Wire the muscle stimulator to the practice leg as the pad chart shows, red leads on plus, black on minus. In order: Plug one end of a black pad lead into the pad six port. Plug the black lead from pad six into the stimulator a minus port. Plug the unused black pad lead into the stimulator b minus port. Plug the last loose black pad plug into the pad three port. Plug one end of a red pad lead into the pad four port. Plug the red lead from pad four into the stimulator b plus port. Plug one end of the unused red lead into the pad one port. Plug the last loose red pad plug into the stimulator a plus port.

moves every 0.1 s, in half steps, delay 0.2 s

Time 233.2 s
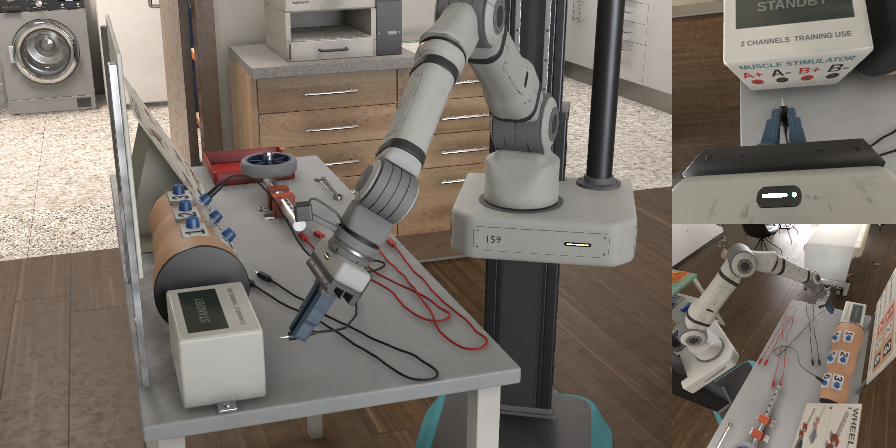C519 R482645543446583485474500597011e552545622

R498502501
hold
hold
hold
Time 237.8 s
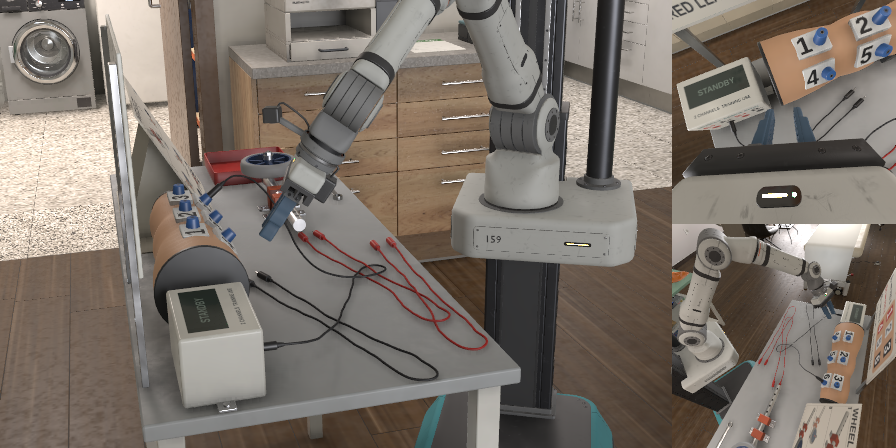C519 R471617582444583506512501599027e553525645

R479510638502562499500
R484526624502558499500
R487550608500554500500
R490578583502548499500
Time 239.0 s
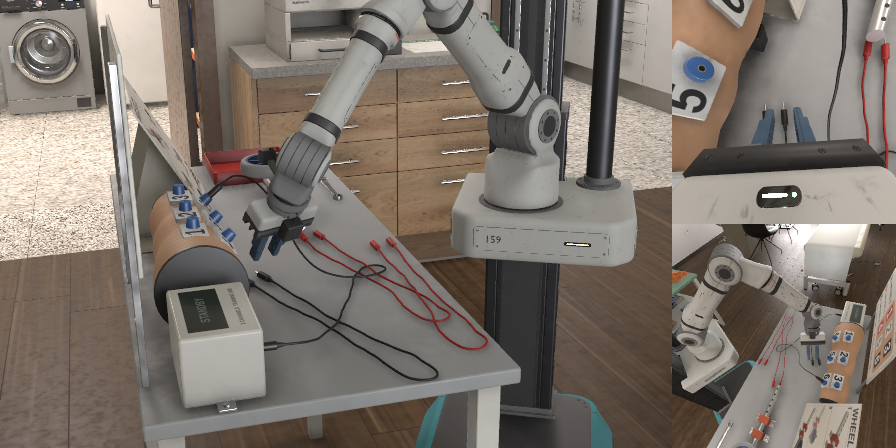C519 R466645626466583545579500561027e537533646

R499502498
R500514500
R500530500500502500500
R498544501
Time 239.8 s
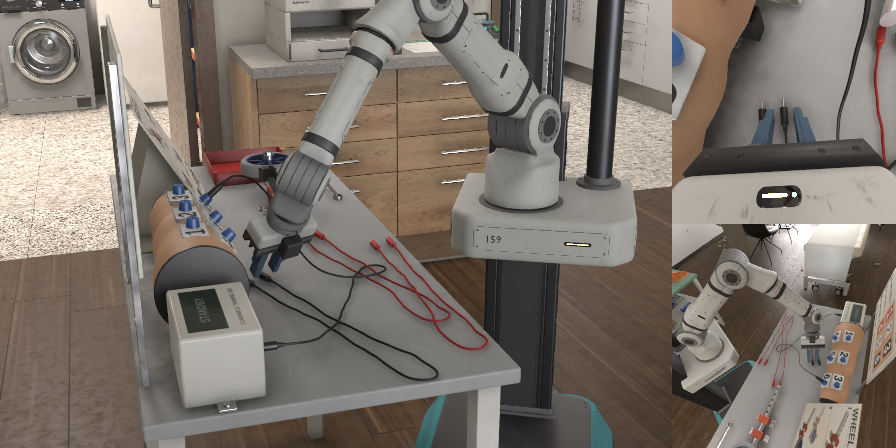C519 R465654626467583545580500560027e534537643

hold
R501502502498500501473
hold
hold
hold
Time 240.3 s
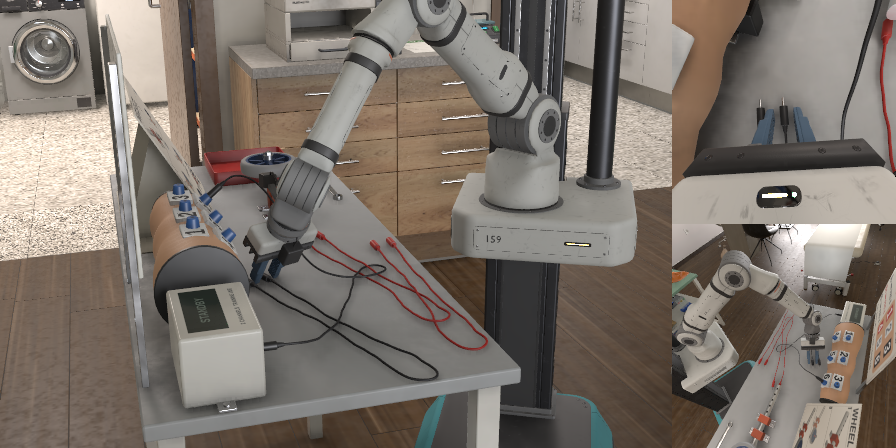C519 R465655626466583545580500560027e533539642

hold
hold
hold
hold
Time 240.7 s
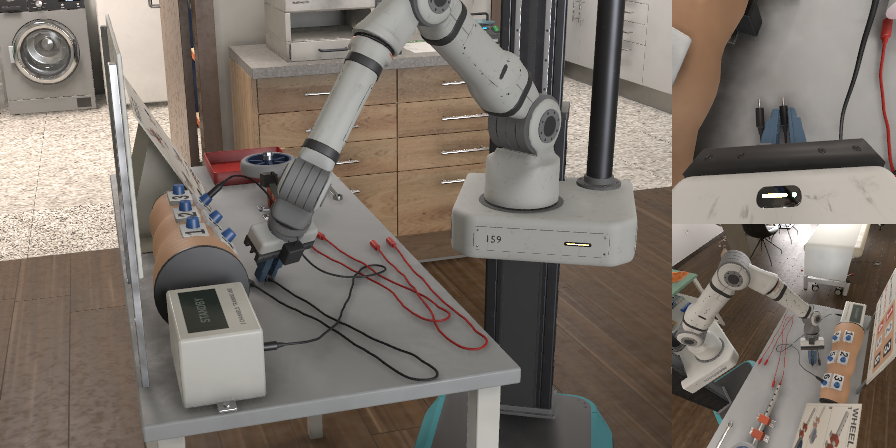C519 R466655626466583544580500560011e533539642

R498482501
R498458501500498500500
R496424501500496500500
R495404504500492500500
R490384503500488500500
R489372505502486499500
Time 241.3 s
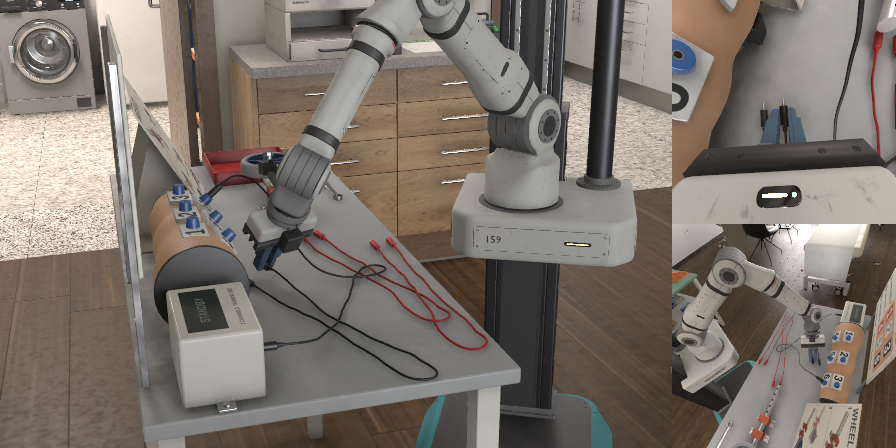C519 R465648626466583544579500561011e536535645

R489366504502484499500
R487366504501482502500
R489366505501482502500
R489368504500484500500
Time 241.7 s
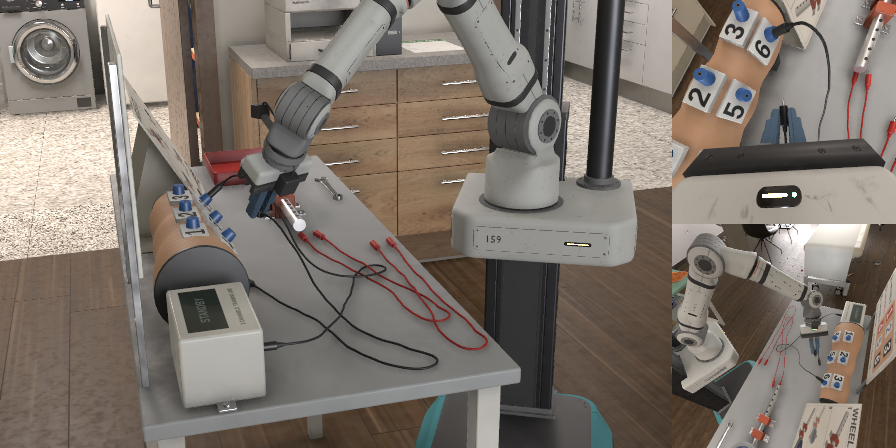C519 R463623626462583540573500569011e544524654

R491388492500482500500
R498418480502478499500
R508464458502472499500
R516508437500468500500
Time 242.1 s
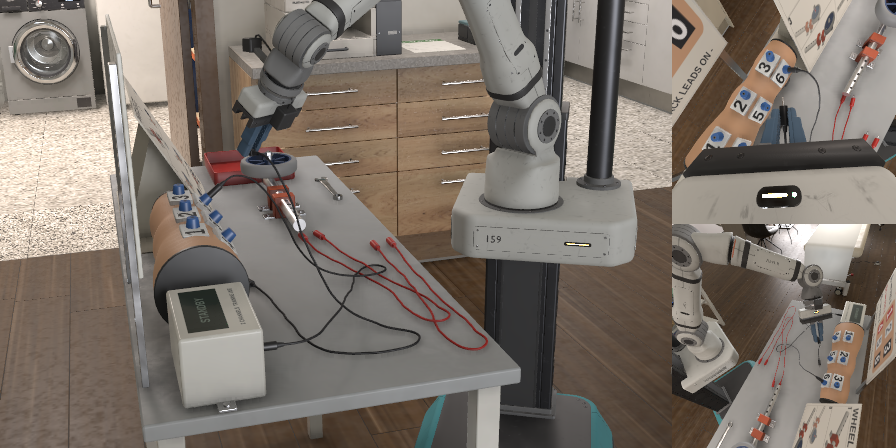C519 R461598627457583535564501577011e553516662

R524550415500462500500
R531576403500460500500
R534586398500458500500
R534590398498458501500
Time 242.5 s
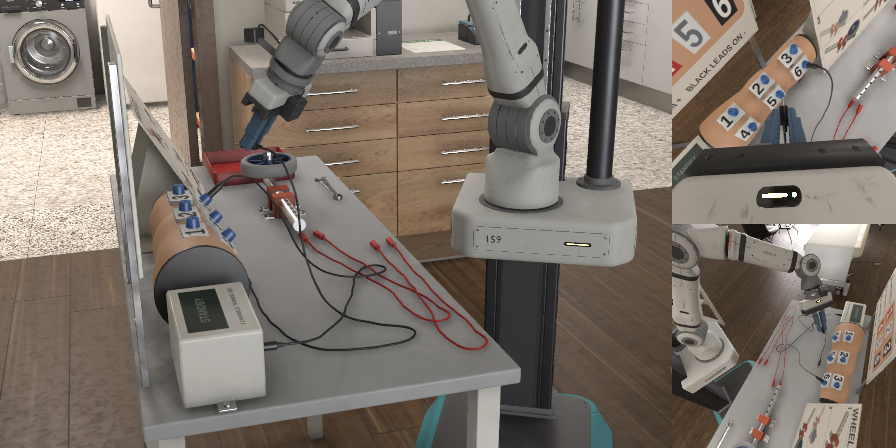C519 R463597615450583525545500589011e556516661

R536590399498458501500
R538590398498458501500
R537590397500458500500
R535588397500458500500
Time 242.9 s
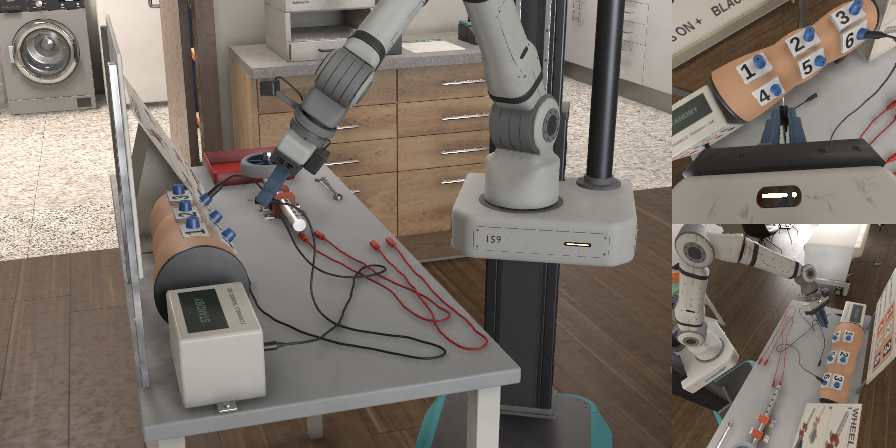C519 R470614595445583510518500598011e555520651

R531586403500460500500
R523580411498464501500
R509572428498472499500
R496560447498480499500
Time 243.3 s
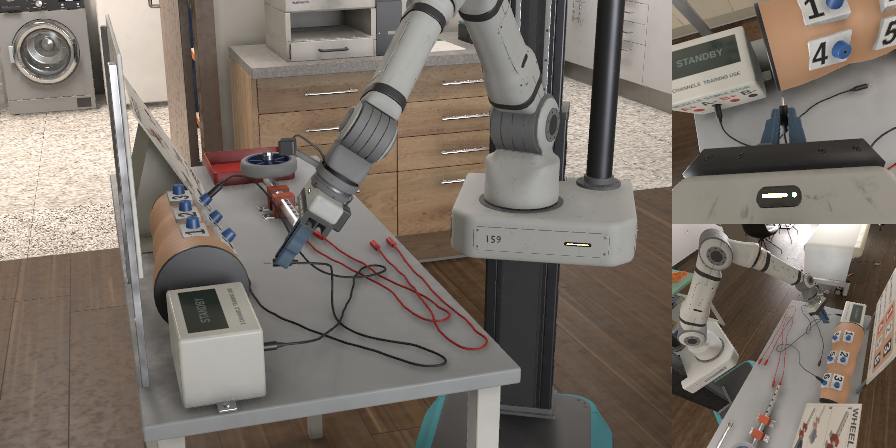C519 R477632574444583495490499599011e553528639

R486544467
R480530483500496500500
R486514494
R494506500
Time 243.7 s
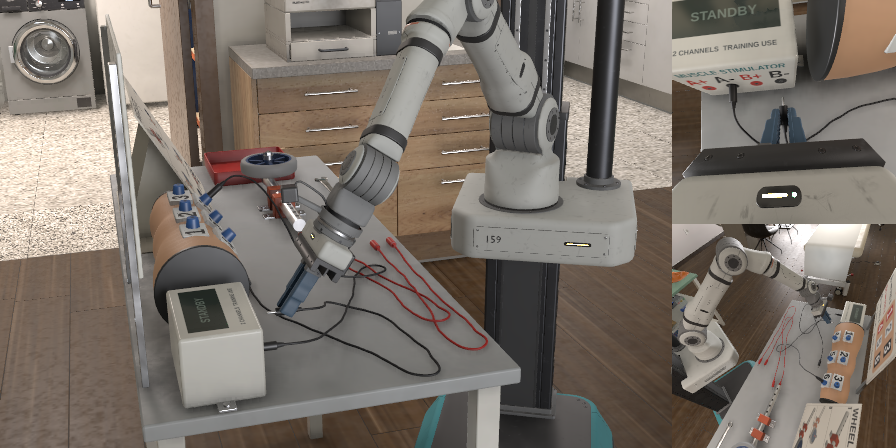C519 R477645562446583486475500597011e548538630

hold
hold
hold
hold
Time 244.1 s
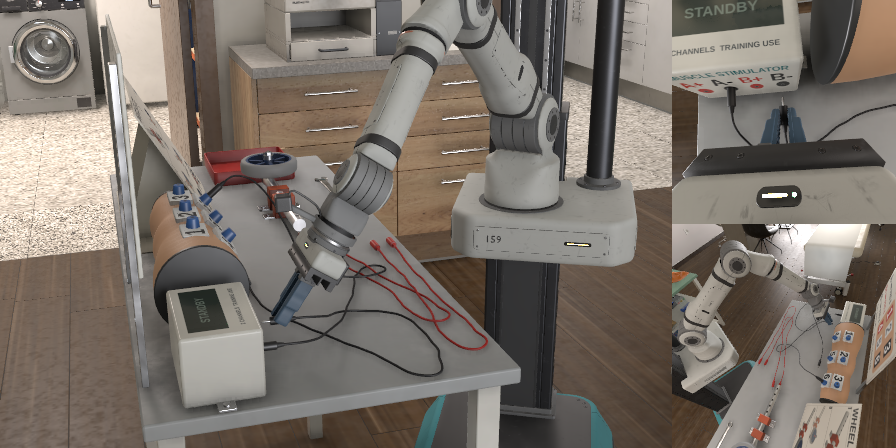C519 R475647562446583486474500597011e547539630

hold
R499498502
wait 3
R493500498
R485500498500498500500
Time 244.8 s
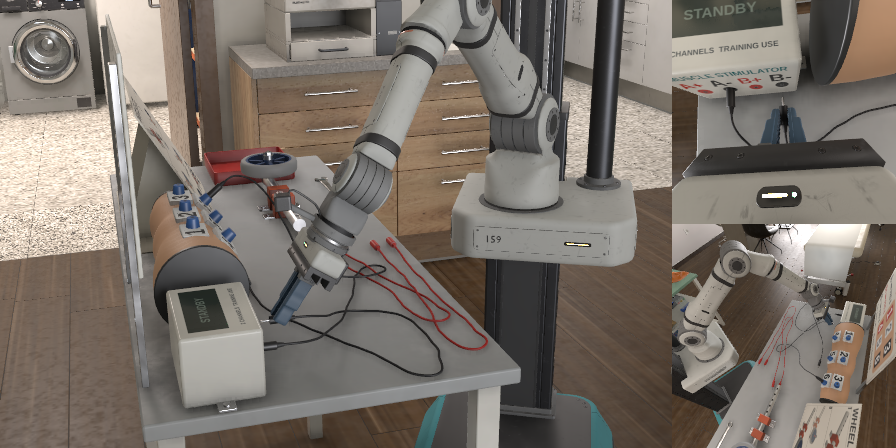C519 R475646562446583486475500597011e547538630

R482500497
R484500496
R486500496
R484500496
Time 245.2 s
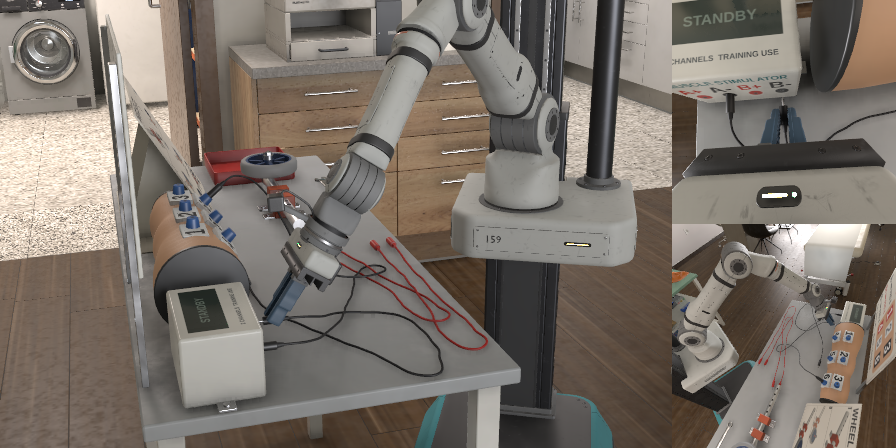C519 R473646562446583485474500596011e546539630

R480498496
R475498493
R470498492
R468500491
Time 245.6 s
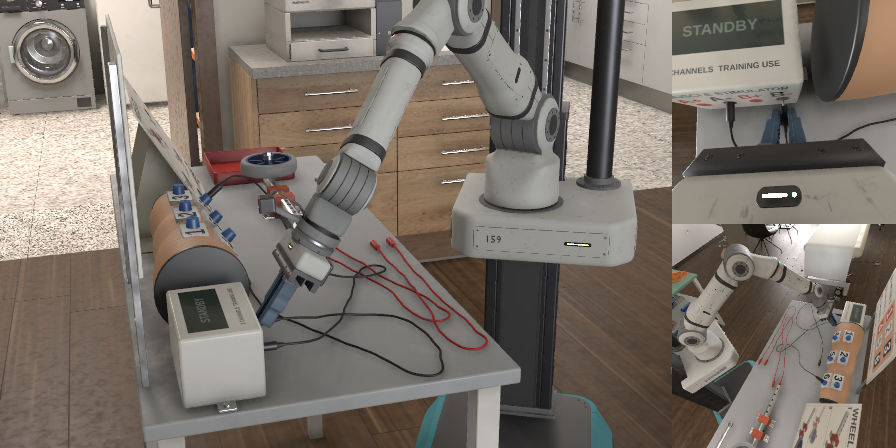C519 R470647561446583486474500596011e544541630

R473500494
R480498496
hold
R482498495497500505500
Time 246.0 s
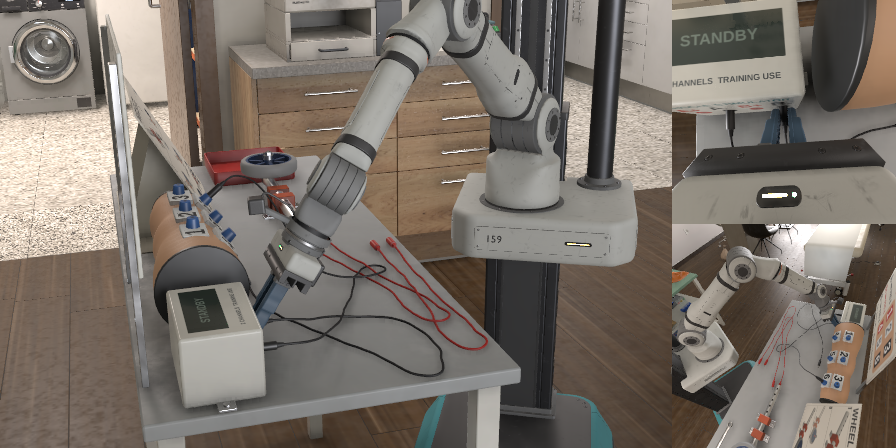C519 R467647560448584486474500597011e542543629

hold
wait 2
R491498499
R500498500
R502498501
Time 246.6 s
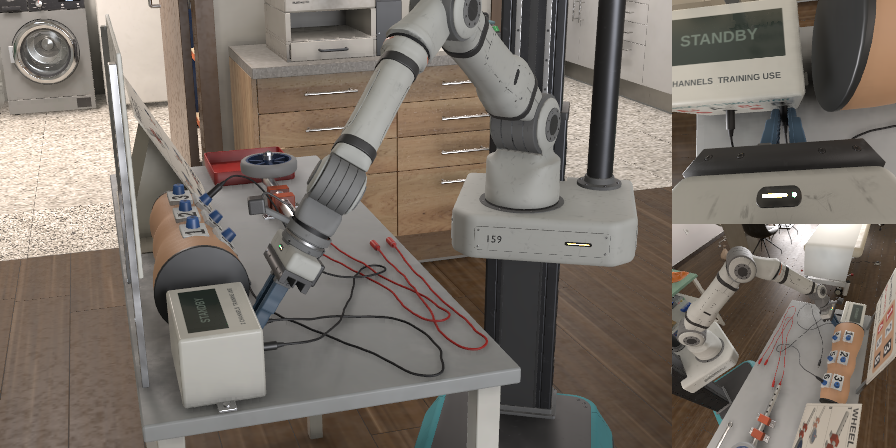C519 R467647560447584486474500597011e543543629

hold
hold
R502498501500500500513
hold
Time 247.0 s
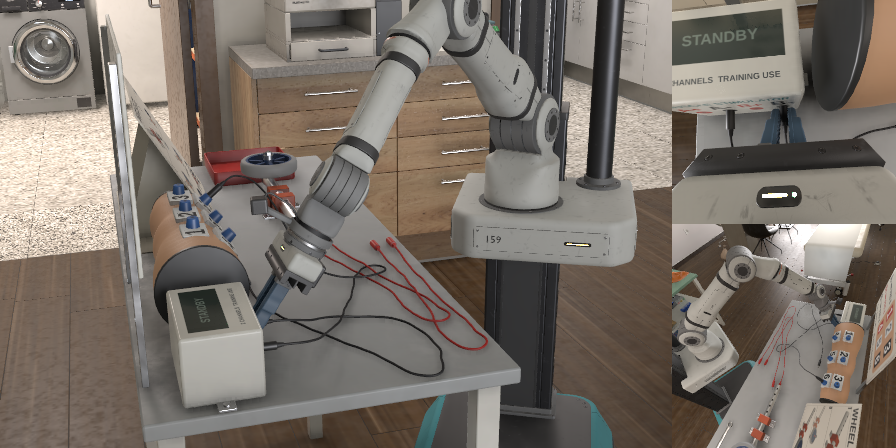C519 R467647560446583485474500596011e543542629

hold
hold
hold
hold
R502496501
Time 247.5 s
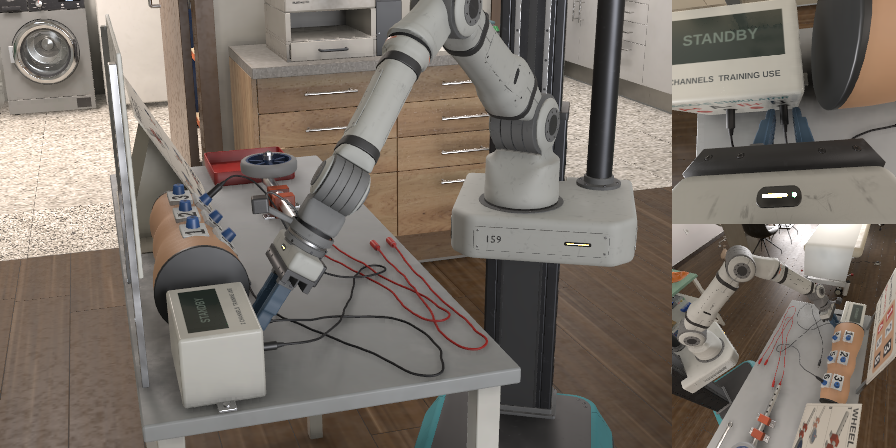C519 R467646560446583485474500596024e543542629

R509486503500502500500
R520474511500506500503
R530464522499516498500
R536462535499528496500
R540468548499542496500
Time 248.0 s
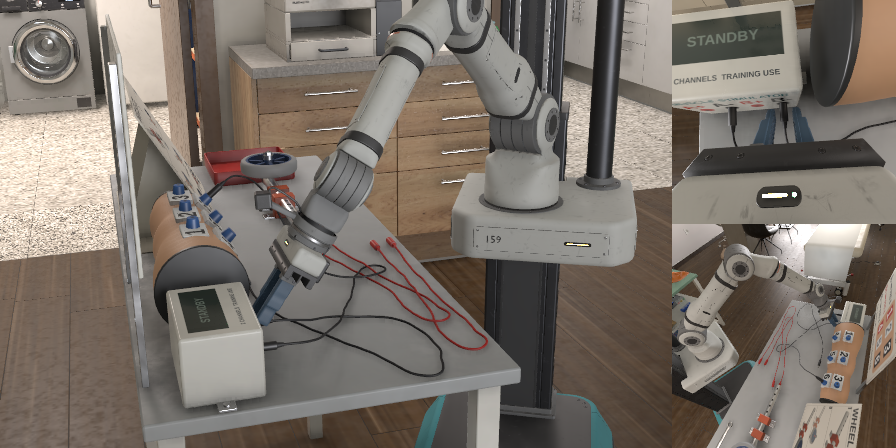C519 R469644561446583486475500597024e545540630

R541476559498554494500
R534484565498560494500
R526494563498564492500
R508508560498566492500
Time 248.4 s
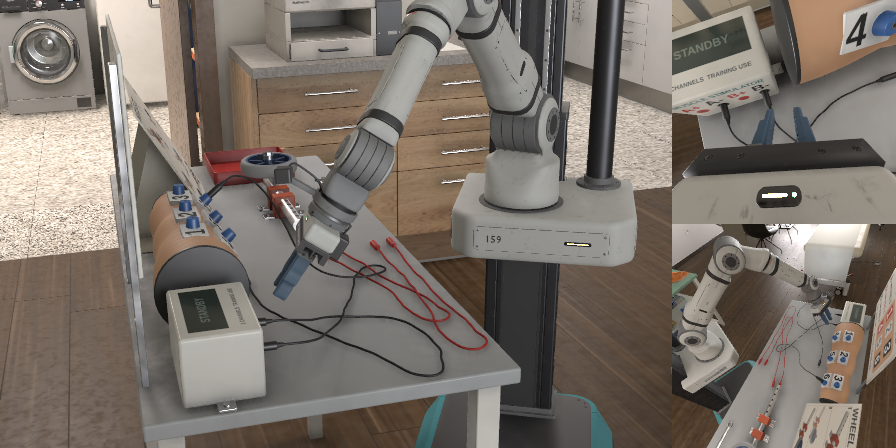C519 R478637571446584502507502600027e551533634

R491520553500566492500
R477530547500564494500
R471534542498560494500
R471532536499550496500
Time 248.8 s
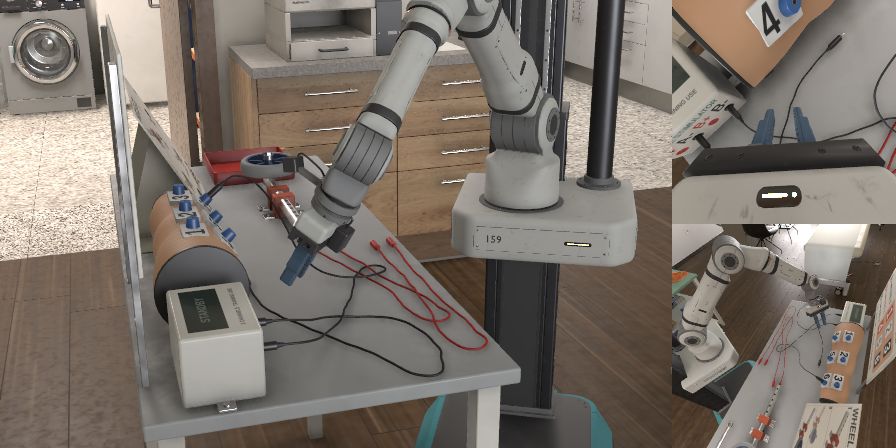C519 R479639583456587523550502587027e547537632

R475524528499540496500
R486514515499522498500
hold
R500498500500500500500
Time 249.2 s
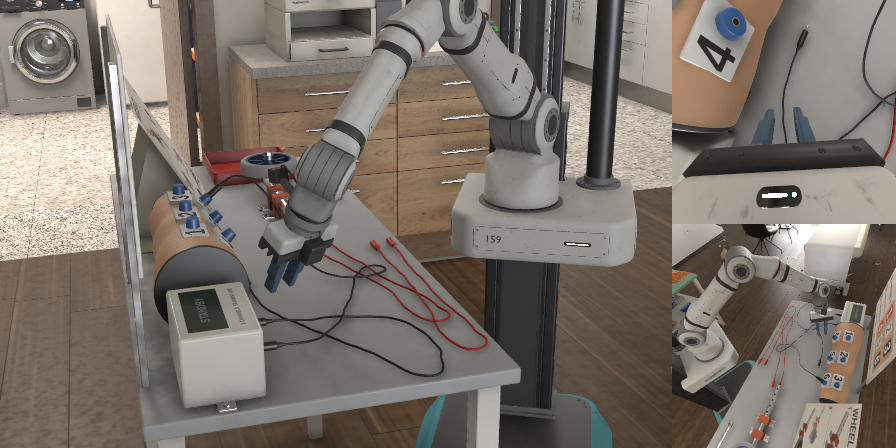C519 R473645590469588535576501565027e540543631

hold
hold
R499514498
R498530499
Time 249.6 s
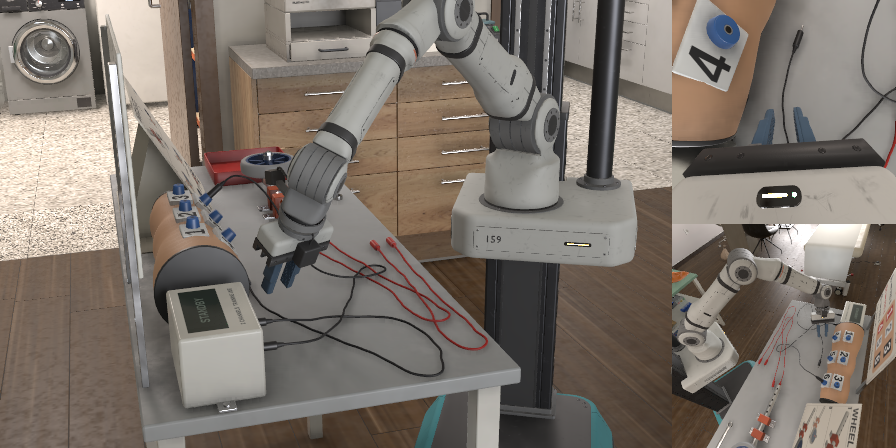C519 R473645590469588536576500565027e540543631

R497546497
R498550499
R498540499
R500524500
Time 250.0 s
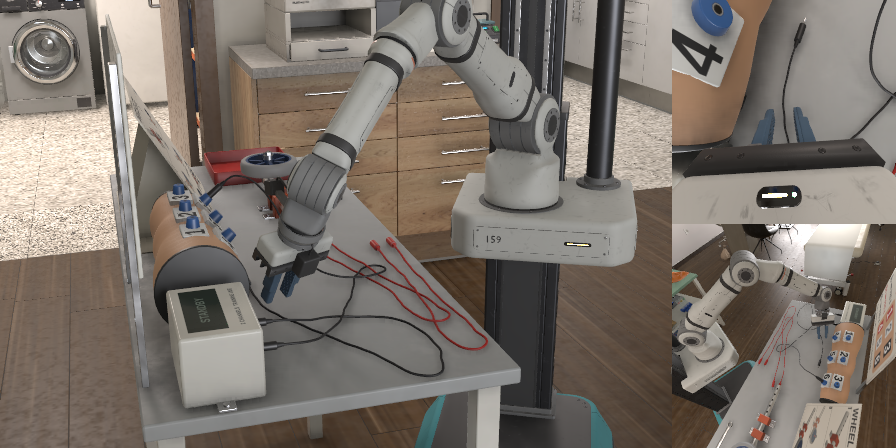C519 R473650589469588536576500565027e539546629

R500508500
hold
hold
R500502500500500500473
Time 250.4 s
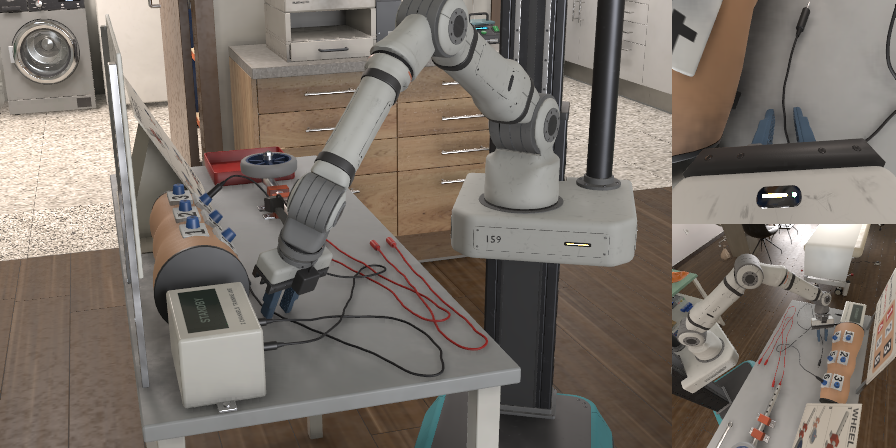C519 R472656589469588536576501565027e538549627

hold
hold
hold
R498502501500500500500
hold
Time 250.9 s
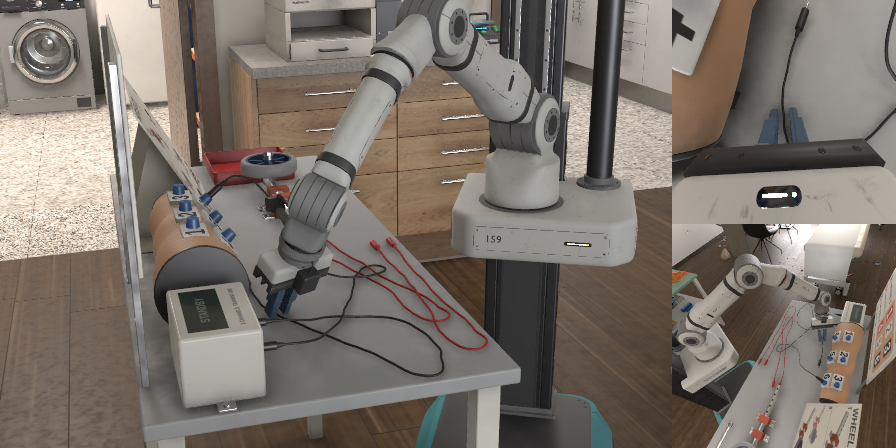C519 R473656589469588536576500565011e538549627

hold
hold
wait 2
R517498507
R533494513
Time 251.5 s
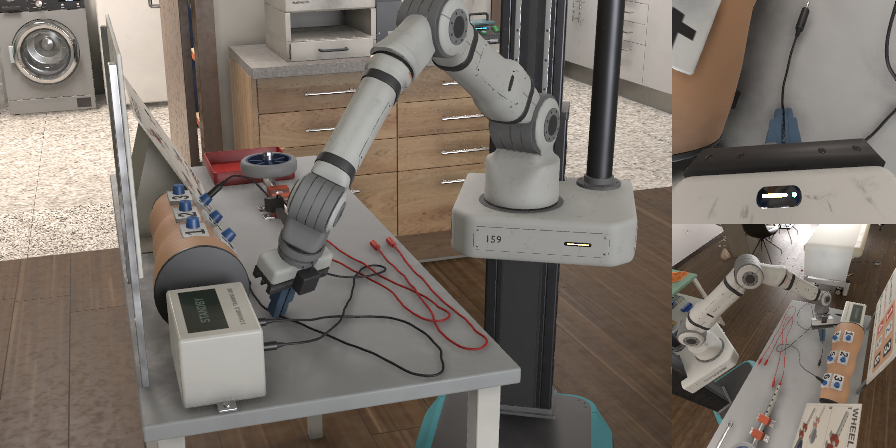C519 R473656589470588536576500565002e538549627

R554492519
R561494521
R556500520
R543504516500500500524
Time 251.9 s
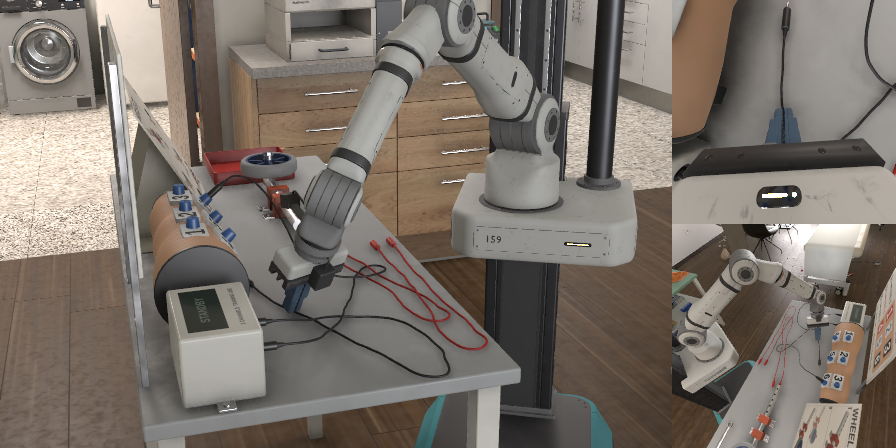C519 R480655592469588536576500565002e541545628

R522504512
R508502506
hold
hold
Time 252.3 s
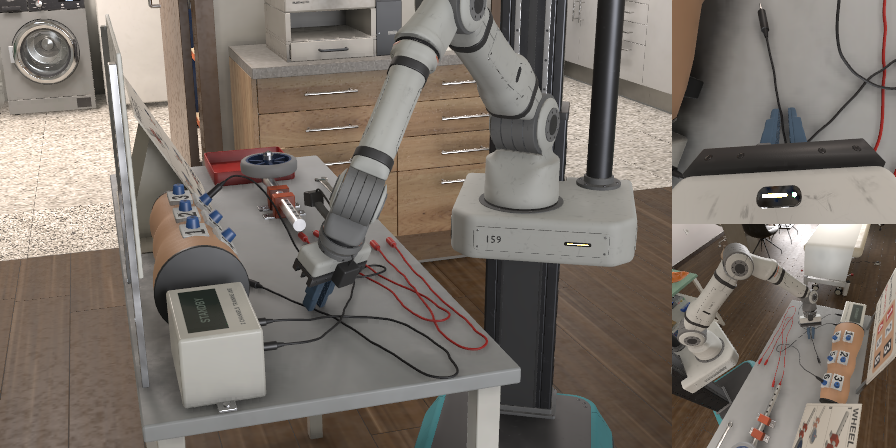C519 R487655595469588536576501565021e545540630

hold
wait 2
R497484503
R491466511
R477446526501498502500
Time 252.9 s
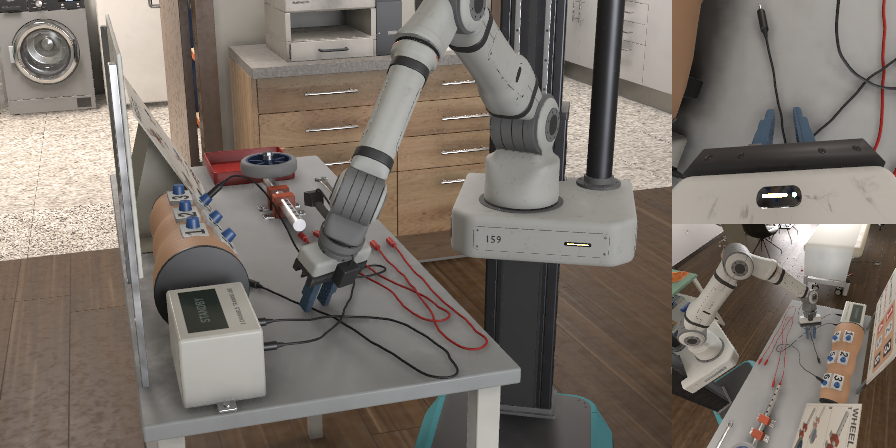C519 R487655595469588536576500565026e545540630

R460440541502496501500
R444434557505494503500
R433436567506494505500
R427444570504492507500
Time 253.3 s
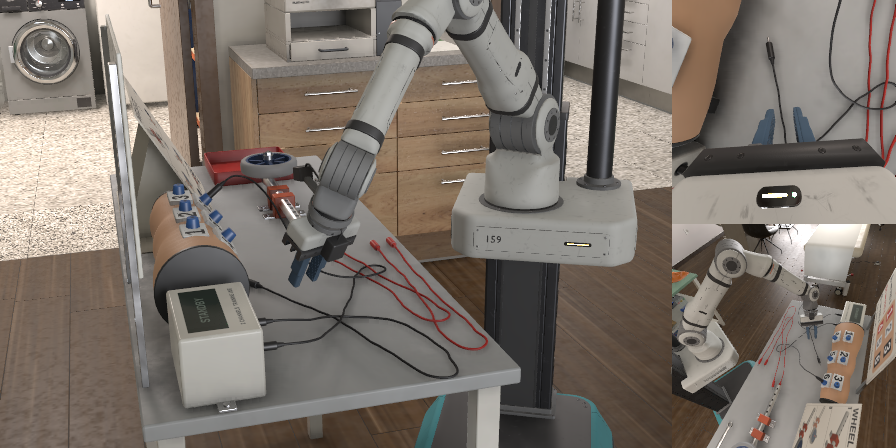C519 R482645601468588536575500566026e546535635

R431462567502492508500
R440492556499492511500
R451522544496494514500
R465546529495494516500
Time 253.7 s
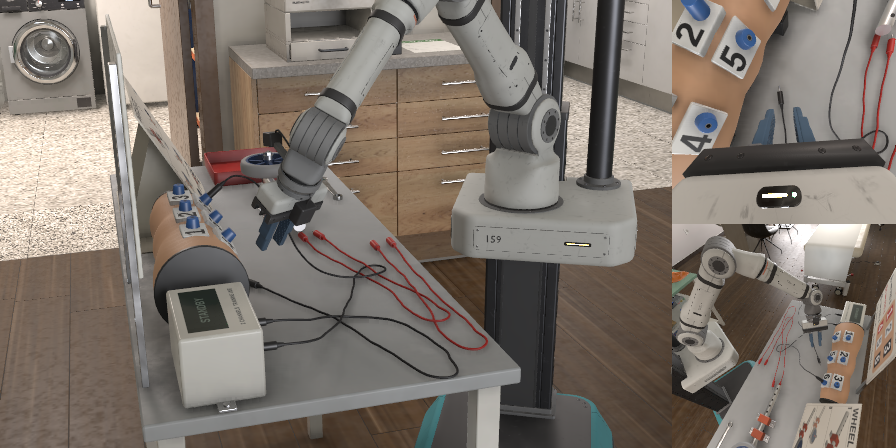C519 R467635615461585535571503571026e542529647

R478554517494494514500
R490538507
hold
hold
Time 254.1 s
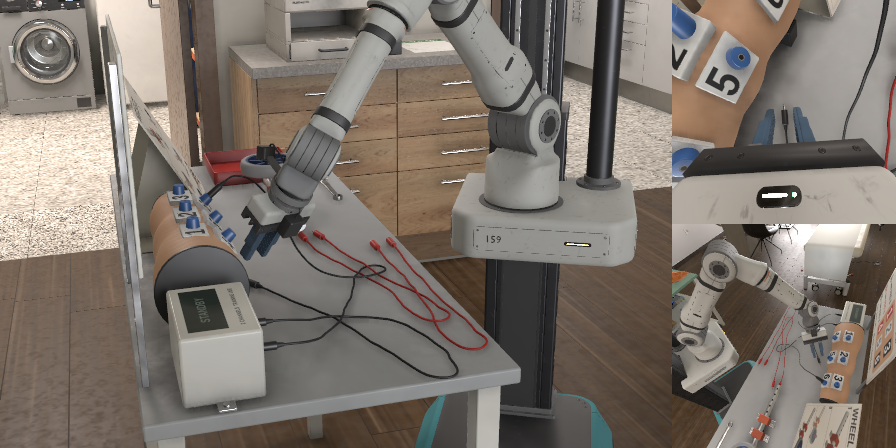C519 R462644620453583531568511573026e540530647

hold
hold
R498514499
R497530497
R494546495
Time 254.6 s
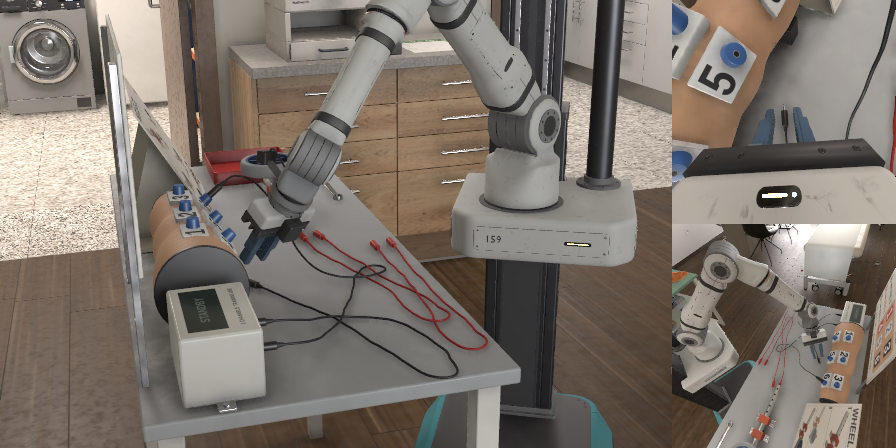C519 R461645620452582531567512573026e539531647

R494548495499502502500
R497538497
R499524498
R499508498
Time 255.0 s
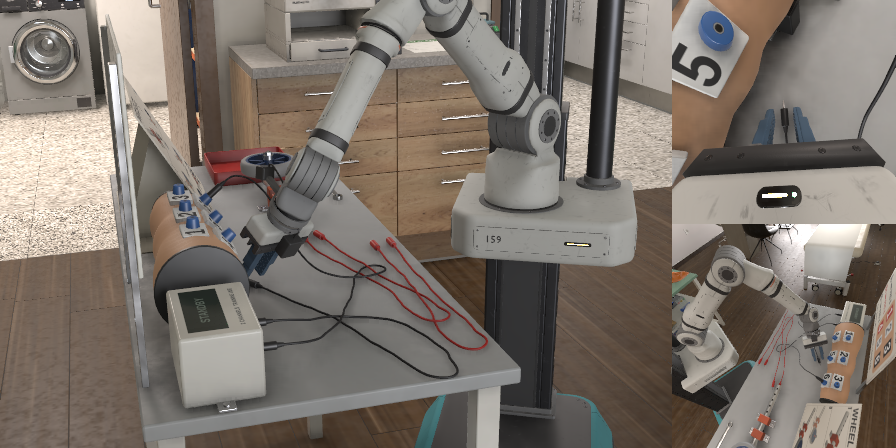C519 R460652619452582531568512573026e536536644

R500504500500498500474
hold
hold
hold
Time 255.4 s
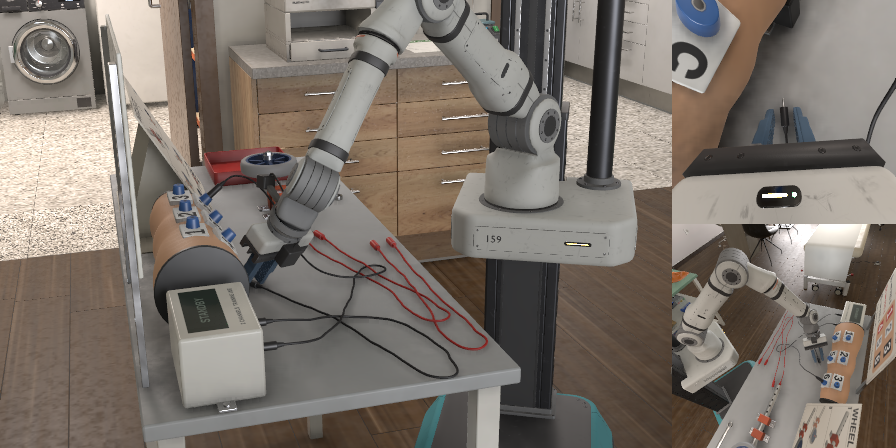C519 R460655619452582531568513572026e535537642

hold
hold
hold
hold
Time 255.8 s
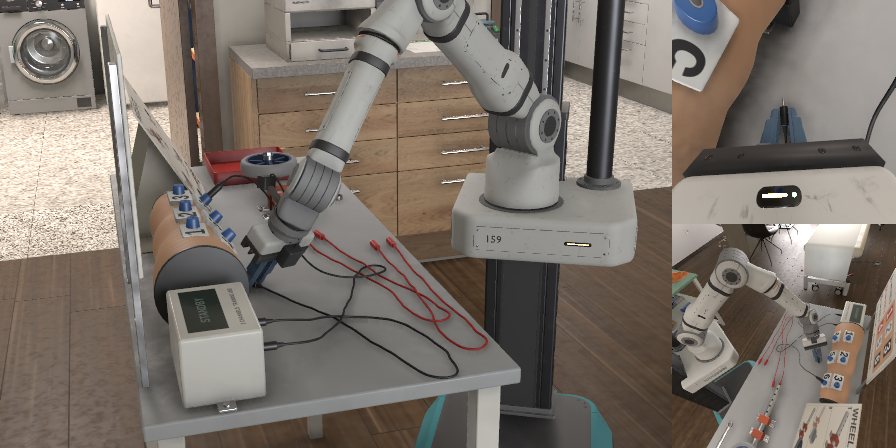C519 R461655619452582531568512573011e535537643

R501482504498502499500
R507460508493504498500
R518432519487508498500
R530414529480510496500
R537400539471516494500
R541396544462522491500
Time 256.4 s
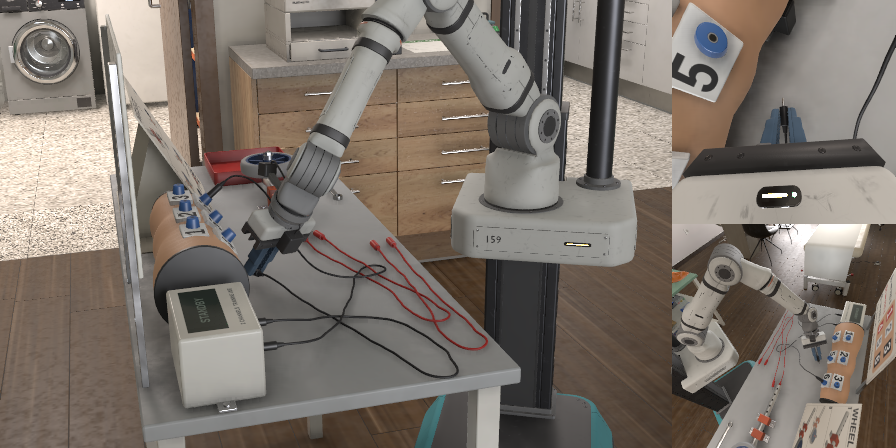C519 R462648620453584528570515570011e538532647

R533400546457524490500
R518410545453526489500
R498424542448528489500
R483436541446530487500
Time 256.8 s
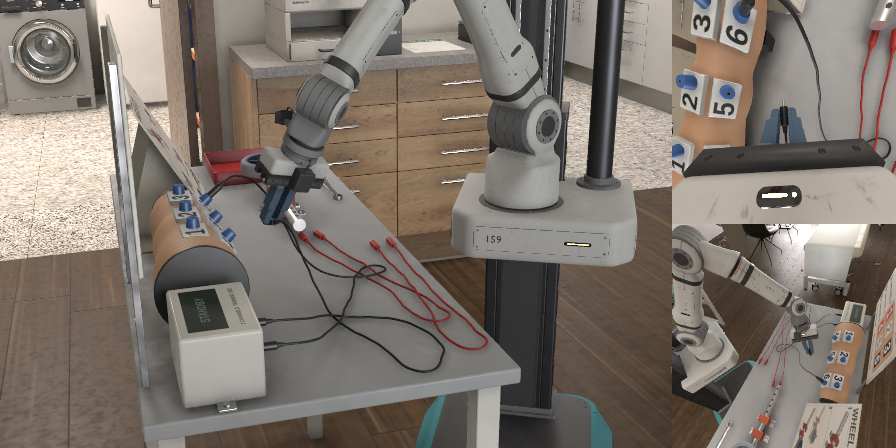C519 R470628628460591513579527555011e551516665

R472442538443532486500
R465444536441532487500
R463442536442532488500
R463442536442532488500
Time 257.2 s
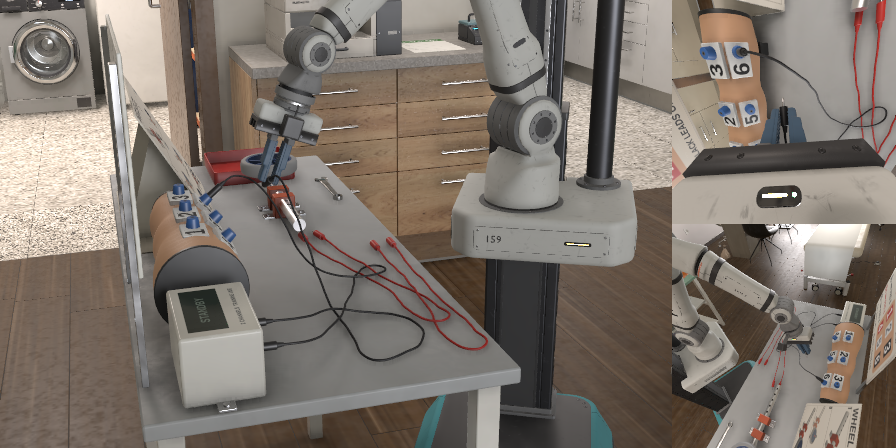C519 R467614637467593486590535525011e558510679

R461444535440532489500
R454450535440532489500
R437466532443530490500
R420484525445530490500
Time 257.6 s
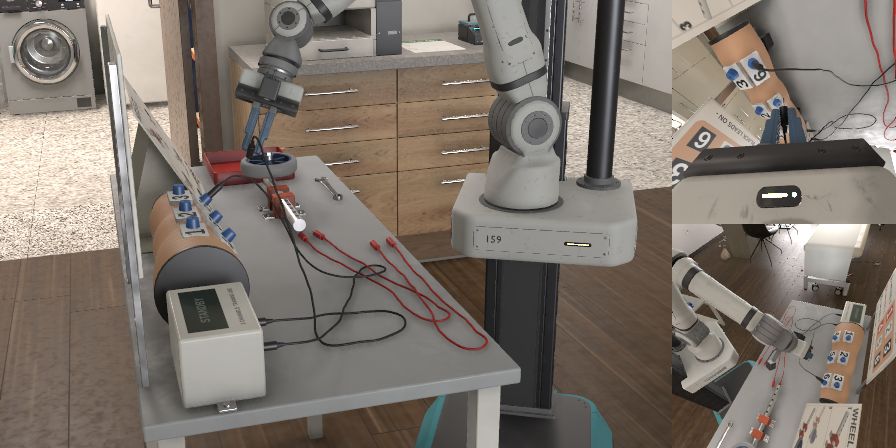C519 R460603644468584457595531490011e559509687

R405508517449528491500
R399524510453526491500
R410534498464520492500
R426538489474514496500
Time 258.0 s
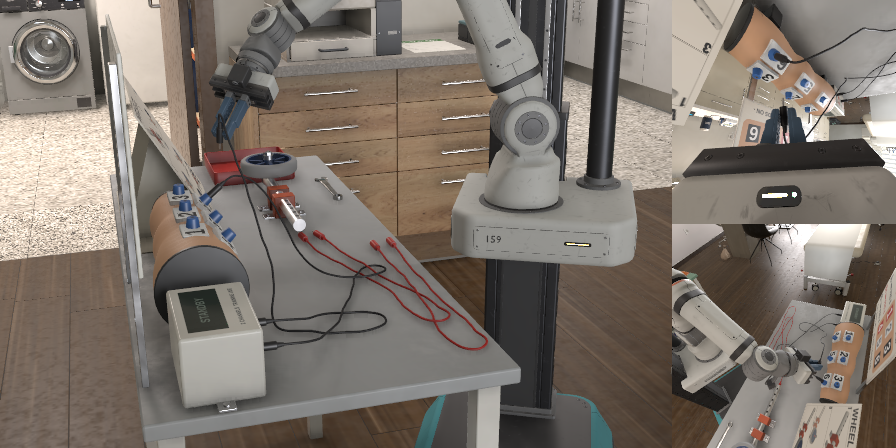C519 R445599650462566435591515462011e548513691

R452534481487508498500
R473528481494504500500
R491516486
hold
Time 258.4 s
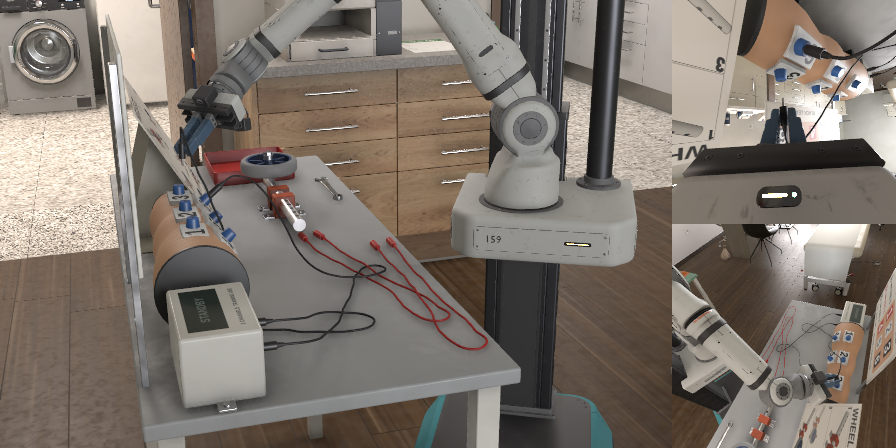C519 R430606649457554428587503450011e532522692

hold
hold
hold
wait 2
R499500498
